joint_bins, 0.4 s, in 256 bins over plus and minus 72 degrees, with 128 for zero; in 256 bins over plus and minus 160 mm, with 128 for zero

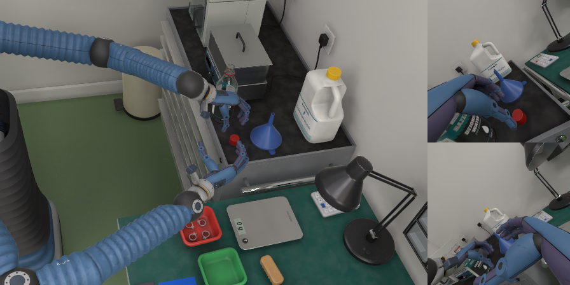R joints 106 71 -108 101 -134 -15 -46, 821 -349 1004, 23 97 0, 97 -23 0, 100, tips 15 -16 141, 23 99 143, 6 99 142, -10 100 137. L joints 81 2 -61 77 19 -83 67, 924 -194 916, 28 -14 -95, -96 -11 -26, 54, tips 15 -7 144, 23 -75 142, 6 -76 142, -10 -77 137. Torso joints 236. Camera 411 -1233 2100, 27 61 -74, 95 -28 12

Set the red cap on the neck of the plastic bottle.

128 128 128 128 128 128 128 220 128 128 128 128 128 128 128 128 128 128 128 128 135 121 123 108 146 123 118 118 127 129 128 128 128 128 128 129 128 128 129 128 127
